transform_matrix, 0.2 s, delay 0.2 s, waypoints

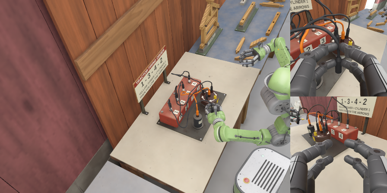R 454 -243 186, 50 84 -19, 86 -51 0, 21, tips 18 -19 147, 18 19 147, -18 19 147, -18 -19 147. L 406 195 178, 67 -67 -30, -70 -72 5, 1, tips 18 7 148, 18 -10 148, -18 -11 145, -18 12 145. Base. Camera -132 1077 1423, 54 -42 -73, -73 -66 -16
right matrix: 0.094 0.859 0.503 0.454 0.163 -0.512 0.843 -0.243 0.982 0.003 -0.188 0.186; gripper: 0.021; thumb: 0.018 -0.019 0.147; index: 0.018 0.019 0.147; middle: -0.018 0.019 0.147; ring: -0.018 -0.019 0.147
left matrix: 0.252 -0.696 0.672 0.406 -0.178 -0.716 -0.675 0.195 0.951 0.050 -0.305 0.178; gripper: 0.001; thumb: 0.018 0.007 0.148; index: 0.018 -0.010 0.148; middle: -0.018 -0.011 0.145; ring: -0.018 0.012 0.145
base: 0.000 0.000 0.000

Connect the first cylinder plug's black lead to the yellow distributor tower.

right matrix: 0.095 0.859 0.503 0.455 0.156 -0.512 0.845 -0.242 0.983 -0.002 -0.183 0.186; gripper: 0.022; middle: -0.018 0.019 0.146
left matrix: 0.040 -0.746 0.665 0.430 -0.043 -0.666 -0.745 0.105 0.998 0.001 -0.059 0.185; gripper: 0.000; thumb: 0.018 -0.024 0.128; index: 0.018 0.033 0.117; middle: -0.018 0.026 0.121; ring: -0.018 -0.025 0.122
